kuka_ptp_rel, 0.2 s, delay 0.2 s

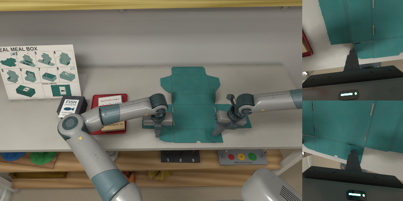R joints 114 34 -120 121 -78 51 -102, 508 -86 20, 1 27 -96, 1 -96 -27, 0. L joints 89 45 -87 122 -89 92 -103, 505 202 16, 0 0 -100, 1 -100 0, 0. Torso joints 611. Base. Camera -6 218 972, 61 1 -80, 0 -100 -1

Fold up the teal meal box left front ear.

R: PTP_REL {A1 -0.17, A2 -0.03, A3 -0.12, A4 -0.01, A5 -0.24, A6 -0.15, A7 0.07}
L: PTP_REL {A1 -2.77, A2 4.10, A3 3.17, A4 0.11, A5 2.63, A6 -5.62, A7 -4.41}
SET_torso({t1 1.9})
